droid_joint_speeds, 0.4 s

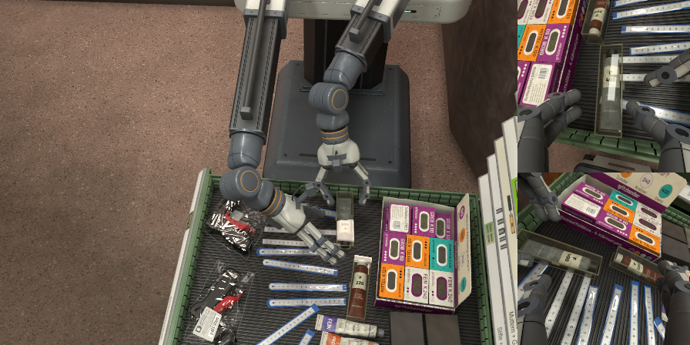R joints 2 75 244 48 -80 -38, 694 -11 82, 1 73 -68, 90 29 32, 126, tips 0 -75 146, 12 74 147, -12 74 147. L joints -25 71 68 -31 -54 130, 586 26 63, 48 22 -85, 6 -97 -23, 55, tips 0 37 146, 12 -35 147, -12 -35 147. Torso joints 475. Camera 1305 -4 1185, -56 -13 -82, -13 99 -7

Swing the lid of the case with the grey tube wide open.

[-0.04, -0.09, 0.007, 0.02, 0.08, -0.04, 0.00, 0.000, 0.000, 0.000, 0.000, 0.000, 0.000, 0.000, 0.000, 0.000, 0.00, -0.14, 0.033, -0.04, 0.11, 0.08, 0.69, 0.000, -0.020, 0.000, 0.000, 0.017, 0.000, 0.000, 0.019, 0.000, 0.000]
